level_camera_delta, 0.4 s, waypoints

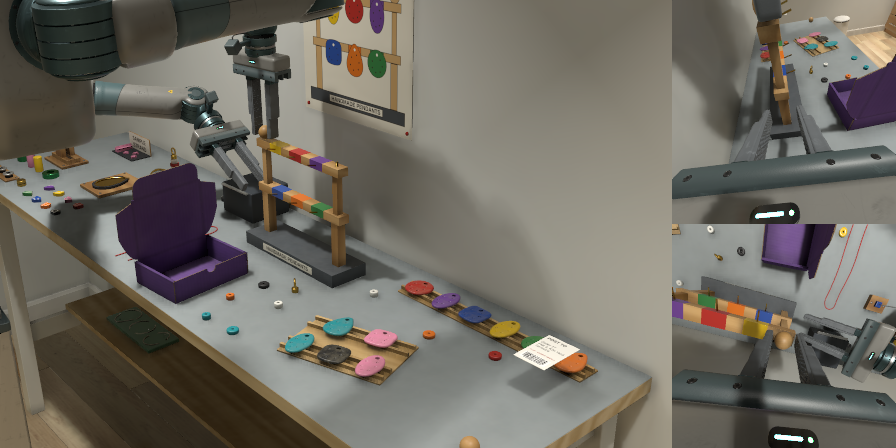R -162 567 1818, 0 100 0, -73 0 69, 37. L -200 699 1865, 56 50 -66, -76 0 -64, 42. Base. Camera 826, -1 40 92, 100 2 0

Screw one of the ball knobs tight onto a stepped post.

R500501499500422499489 L500500500 B500500500
